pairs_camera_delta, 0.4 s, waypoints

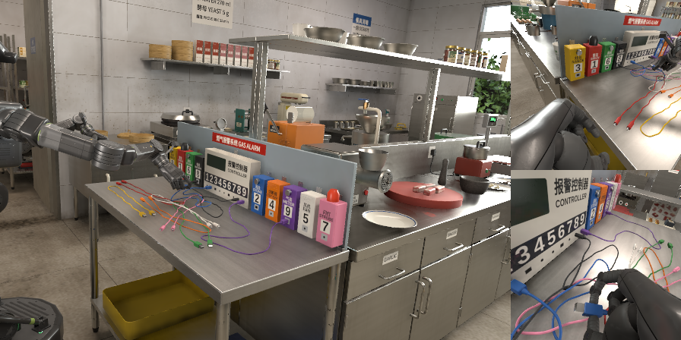R -312 88 1729, 25 84 48, 70 19 -69, 4, tips 18 33 107, 27 58 109, 6 45 62, -10 43 55, -22 42 51. L -795 -91 2027, 17 87 -46, -94 1 -33, 13, tips 15 -27 124, 15 -66 125, 6 -44 74, -10 -41 66, -21 -39 59. Base. Camera 526, 6 -98 -21

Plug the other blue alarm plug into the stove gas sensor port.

R: position x=+0 y=+0 z=+0 rotation rx=-0.1 ry=+0.3 rz=+0.1 grip=-4 thumb thumb_x=+3 thumb_y=+14 thumb_z=-7 index index_x=-5 index_y=-13 index_z=-9 middle middle_x=+0 middle_y=+0 middle_z=+0 ring ring_x=+0 ring_y=+0 ring_z=+0 little little_x=+0 little_y=+0 little_z=+0 | L: position x=+0 y=+0 z=+0 grip=+1 thumb thumb_x=+0 thumb_y=+0 thumb_z=-1 index index_x=+0 index_y=-1 index_z=+0 middle middle_x=+0 middle_y=+0 middle_z=+0 ring ring_x=+0 ring_y=+0 ring_z=+0 little little_x=+0 little_y=+0 little_z=+0 | base forward=+0 left=+0 turn_left=+0.0
